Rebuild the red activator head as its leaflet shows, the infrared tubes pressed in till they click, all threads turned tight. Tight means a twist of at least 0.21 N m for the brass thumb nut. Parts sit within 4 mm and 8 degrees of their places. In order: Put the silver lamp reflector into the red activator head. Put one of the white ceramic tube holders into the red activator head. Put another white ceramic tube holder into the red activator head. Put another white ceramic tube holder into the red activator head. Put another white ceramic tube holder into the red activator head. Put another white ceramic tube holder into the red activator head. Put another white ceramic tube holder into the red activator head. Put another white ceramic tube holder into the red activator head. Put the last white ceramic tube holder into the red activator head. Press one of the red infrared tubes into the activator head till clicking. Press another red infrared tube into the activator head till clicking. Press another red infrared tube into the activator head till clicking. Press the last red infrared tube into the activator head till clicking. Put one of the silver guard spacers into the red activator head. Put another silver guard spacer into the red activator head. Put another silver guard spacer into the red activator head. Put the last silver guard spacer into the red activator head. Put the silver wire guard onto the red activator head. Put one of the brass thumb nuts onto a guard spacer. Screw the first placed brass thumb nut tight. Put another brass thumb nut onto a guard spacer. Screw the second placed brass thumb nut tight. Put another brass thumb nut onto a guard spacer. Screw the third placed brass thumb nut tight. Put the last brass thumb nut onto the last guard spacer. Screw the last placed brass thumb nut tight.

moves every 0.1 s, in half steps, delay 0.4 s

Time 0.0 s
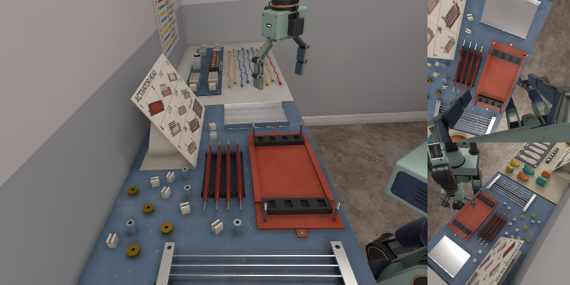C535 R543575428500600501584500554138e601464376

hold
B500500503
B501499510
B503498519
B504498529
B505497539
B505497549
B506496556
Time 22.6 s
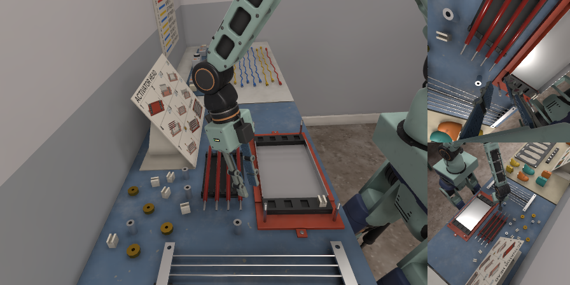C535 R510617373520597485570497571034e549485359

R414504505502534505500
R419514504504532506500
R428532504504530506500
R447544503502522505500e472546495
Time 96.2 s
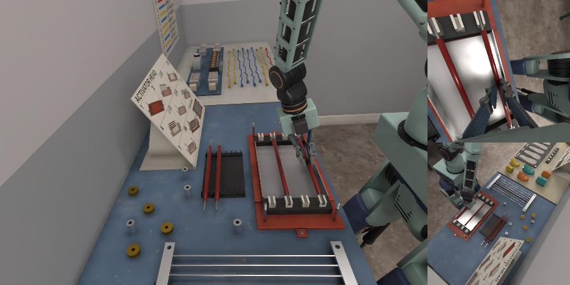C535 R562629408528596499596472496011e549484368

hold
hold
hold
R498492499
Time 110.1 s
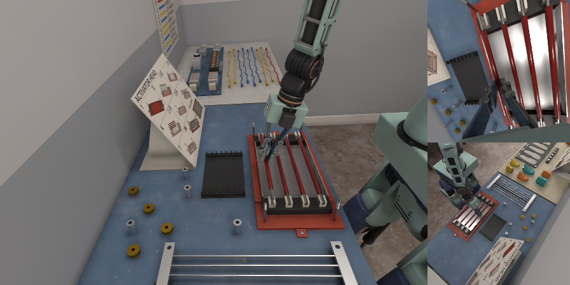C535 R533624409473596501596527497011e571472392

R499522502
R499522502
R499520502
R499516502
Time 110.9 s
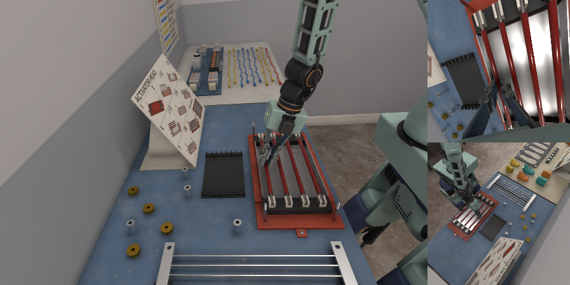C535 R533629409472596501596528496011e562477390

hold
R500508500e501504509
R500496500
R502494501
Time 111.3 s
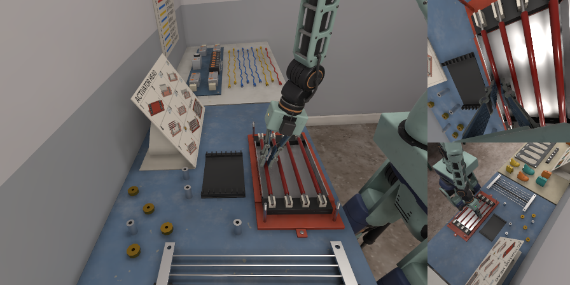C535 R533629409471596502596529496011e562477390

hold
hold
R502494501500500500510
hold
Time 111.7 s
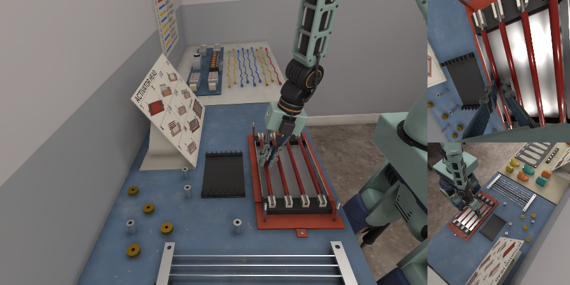C535 R533629409472596502596528496011e563477391

hold
R500500500
R498500499
R501486498
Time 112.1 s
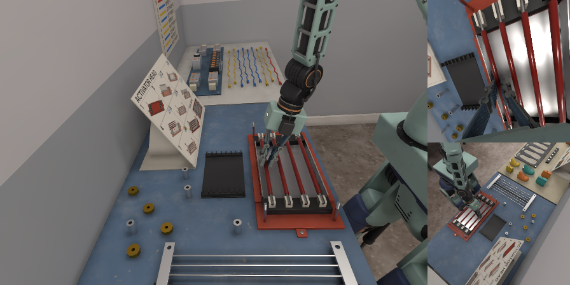C535 R533629409472596502596528496020e564476391

R500470496498498499500
R497472486496498499500
R488480480497496497500
R484486474495496496500
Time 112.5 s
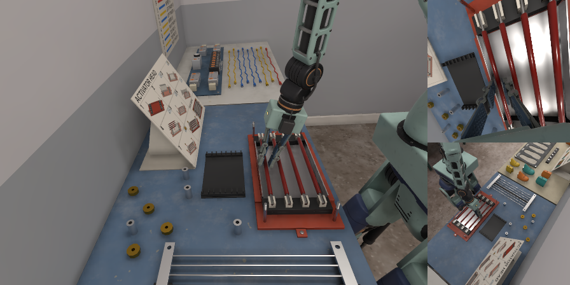C535 R533627409472596502596528496021e566475391

R484486474495496496500
R485488468494494493503e479494449
R473492444489490489500e468502440
R461498420484488485503e454510430
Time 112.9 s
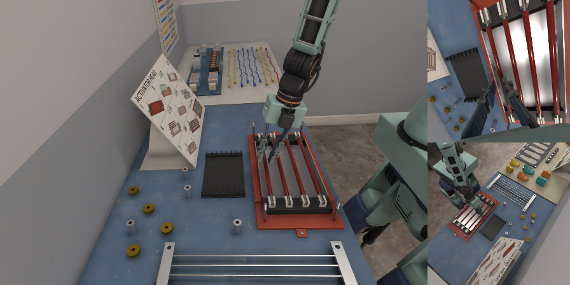C535 R531622405474597499596526498021e574471394

R454502404483484483500e448518430
R453502402483484483500
R454502404482484484500
R454502404482484484503
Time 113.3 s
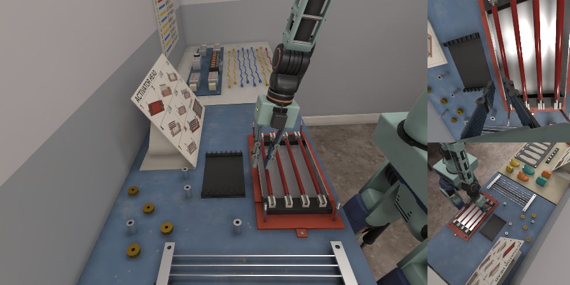C535 R525620393481598489598519503026e567472380

R453504406482484484500
R456506414484486485500
R470508439488490491500
R481512460491494494500
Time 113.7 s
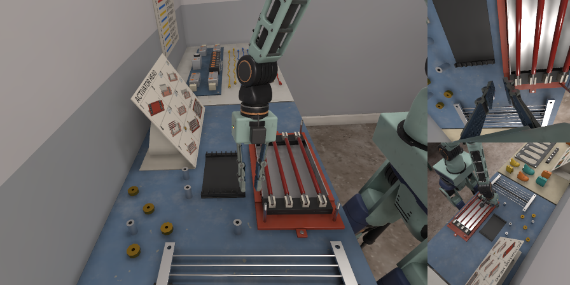C535 R514621372497597476599507514029e557477369

R492508482
hold
R500500500
hold
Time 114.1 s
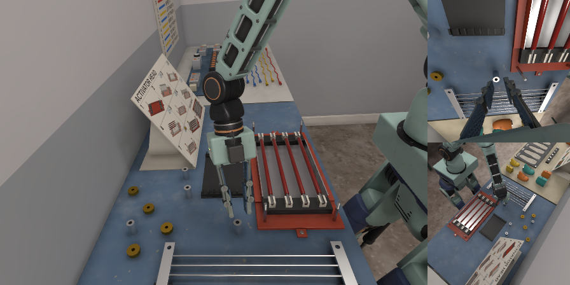C535 R507623358507594468598500522029e549484365

hold
hold
R498516499
R497532501498498499500
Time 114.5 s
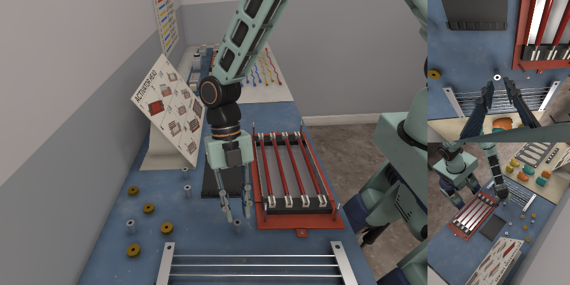C535 R507623357507594467598500522029e548484365

R497538501
R497534501
R500522500
hold
hold
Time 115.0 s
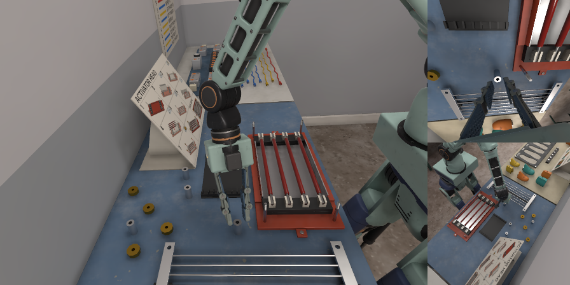C535 R506628357508594466597500523029e545488366

R500498500500500500481
hold
R500500500
hold
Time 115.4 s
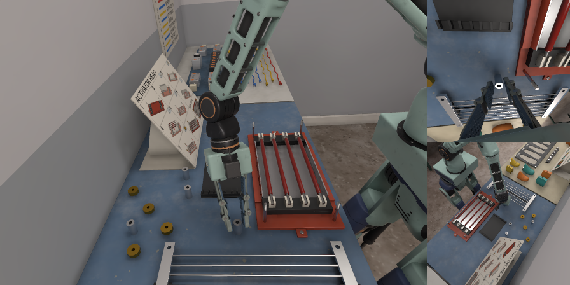C535 R506631357508594466597500523029e543490366

hold
hold
hold
hold
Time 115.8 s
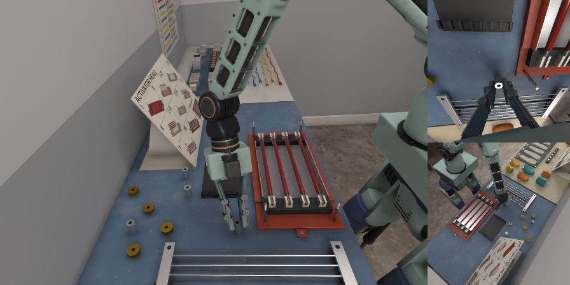C535 R506631357508594466597500523018e543490366

R500484500
R502464501
R504440500
R508422501
R523412507500500500500
R542418512
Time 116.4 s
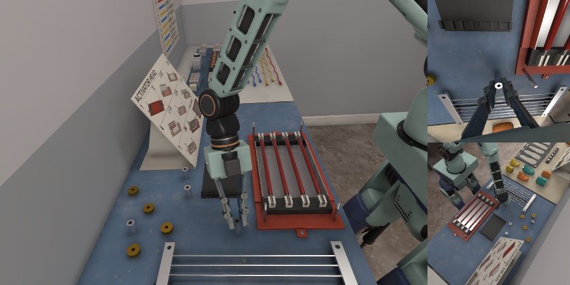C535 R506628357508594466597500523018e545488366

R562448518
R571482522
R557504518
R534512511
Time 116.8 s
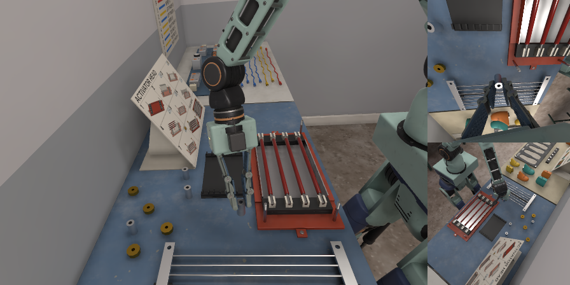C535 R512610359507594467597501522018e559475365

R516510504
R504504500
hold
hold
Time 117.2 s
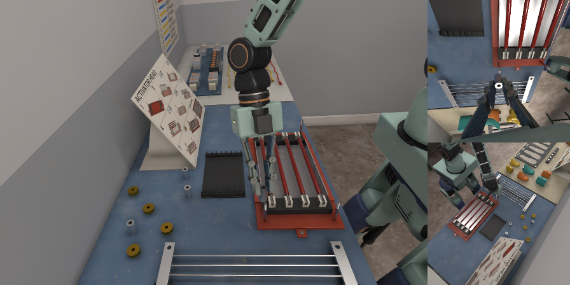C535 R524608362507594466597501522018e566471367

R499510502
R499518502
R499522502
R499520502
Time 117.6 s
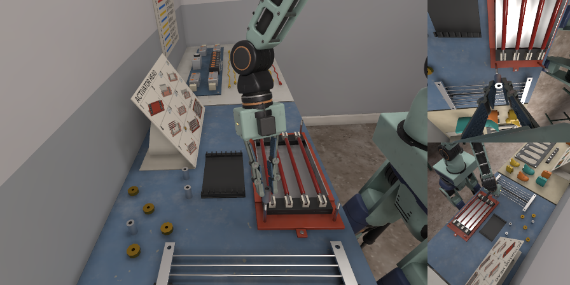C535 R524609362508594466597500523018e565471367

R500512500
hold
hold
R500514500
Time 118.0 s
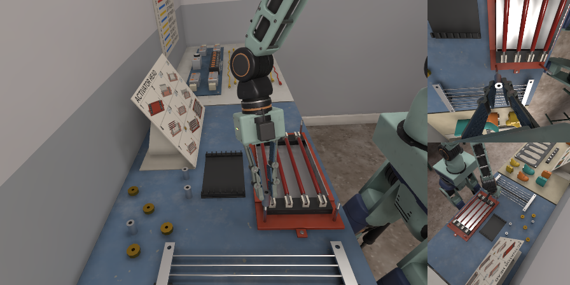C535 R524613363508594466597500523018e563473368

R500534500
R500552500
R499558502
R499554502e460534508
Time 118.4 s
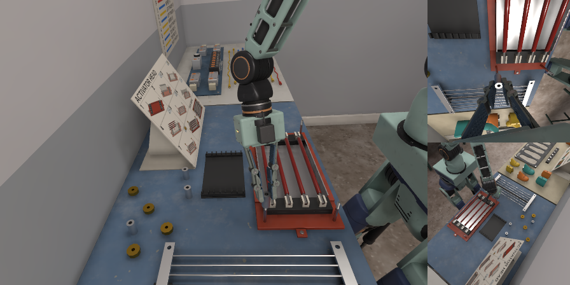C535 R524614363508594466597500523018e562474368

R500540500e473526504
R500520500e488512504
Re497502501
hold
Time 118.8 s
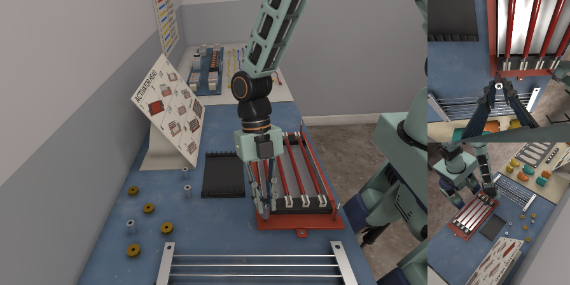C535 R524627363508594466597500523018e552481370

hold
R500502500500500500510
hold
hold
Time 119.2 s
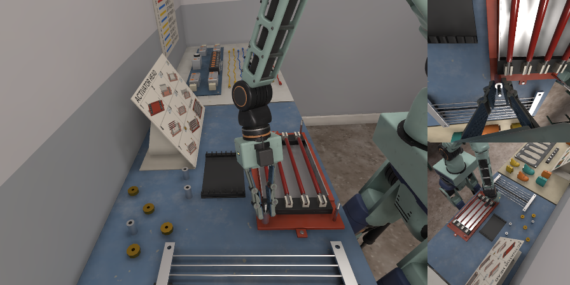C535 R524629363508594466597500523018e550483371

hold
R500496500
R500484500
R500466500
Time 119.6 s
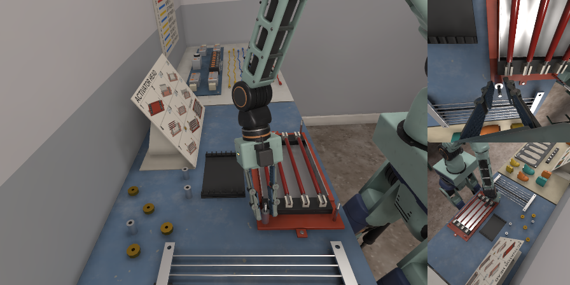C535 R524629363508594466597500523028e550483371

R497440503
R486424507502496501500
R455440521509486504500
R423472538514478508500
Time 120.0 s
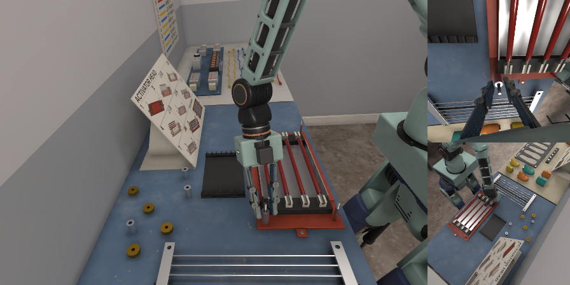C535 R524626363508594466597500523028e553481370

R404492546516474508500
R401500549518470509500
R404502548518470509500
R402502547518472509500
